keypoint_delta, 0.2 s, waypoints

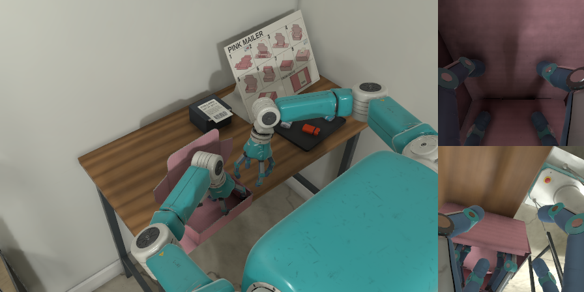R 97 954 855, -14 97 -21, 28 -17 -95, 77, tips 0 -45 123, 45 0 123, 0 45 123, -45 0 123. L 21 1014 814, 27 93 24, -96 26 8, 73, tips 0 43 123, 44 0 123, 0 -43 123, -43 0 123. Base. Camera 1841, 0 70 72, 100 1 0

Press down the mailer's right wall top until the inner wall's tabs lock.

R501511505494501501502498495t500500500i500500500m500500500r500500500 L499514500499502503507497501t500501500i500500501m500498500r496500501 B500500500
